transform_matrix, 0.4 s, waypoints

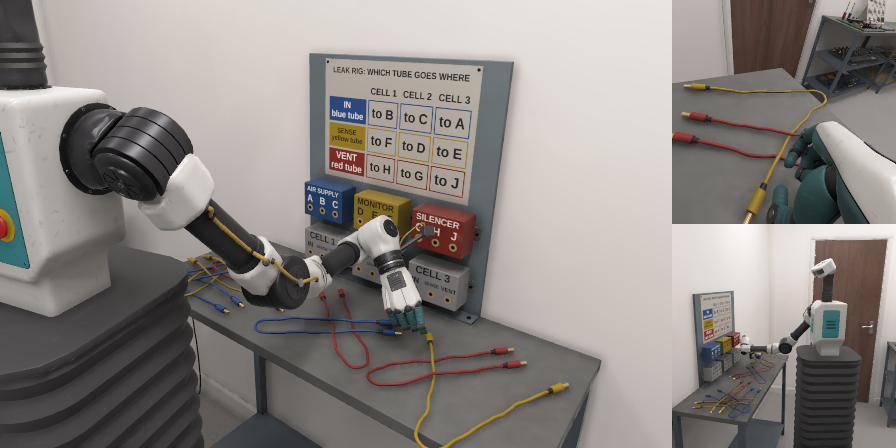R 437 -488 50, 16 -38 -91, -92 -39 0, 11, tips 17 29 107, 18 65 108, 7 43 74, -10 40 66, -21 39 59. Base. Camera -486 -670 636, 86 36 -36, 39 -92 1
matrix: 0.351 -0.923 0.159 0.437 -0.842 -0.385 -0.378 -0.488 0.411 -0.001 -0.912 0.050; gripper: 0.011; thumb: 0.017 0.029 0.107; index: 0.018 0.065 0.108; middle: 0.007 0.043 0.074; ring: -0.010 0.040 0.066; little: -0.021 0.039 0.059
base: 0.000 0.000 0.000

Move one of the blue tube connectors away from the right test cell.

matrix: 0.350 -0.923 0.161 0.437 -0.842 -0.386 -0.378 -0.488 0.411 -0.003 -0.912 0.050; thumb: 0.017 0.028 0.107; ring: -0.010 0.041 0.066
base: 0.026 0.097 0.009
